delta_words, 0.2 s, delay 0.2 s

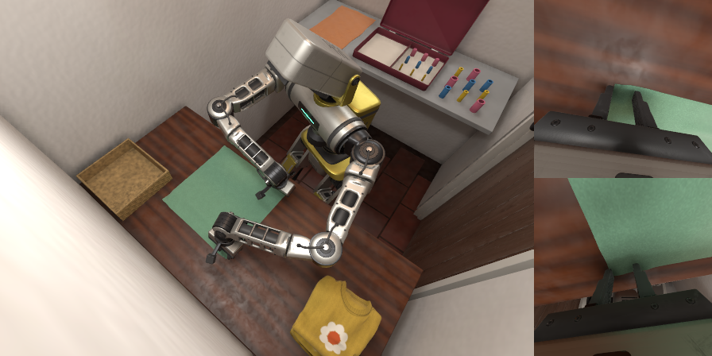R 93 975 525, 19 95 24, -78 0 63, 34. L -114 976 272, -9 99 -10, -77 0 63, 34. Base. Camera 1811, 3 86 51, 100 -3 0

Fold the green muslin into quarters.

R left 3 down 2 away 2 cw 1 close 14 L left 2 down 1 away 2 tipaway 0 close 13 B500500500
